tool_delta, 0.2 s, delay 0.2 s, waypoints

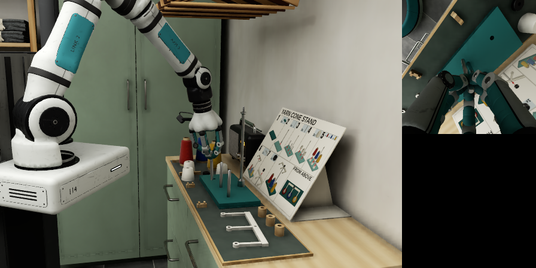R 36 322 1241, 19 98 12, 98 -19 0, 4, tips 0 -8 146, 9 -3 147, 7 8 146, -6 8 146, -9 -3 146. Base. Camera 463, 0 20 98, 100 -1 0

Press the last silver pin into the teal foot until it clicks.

R578513522503504486525t500525481i465514467m477474470r519470470l535508469 B500500500
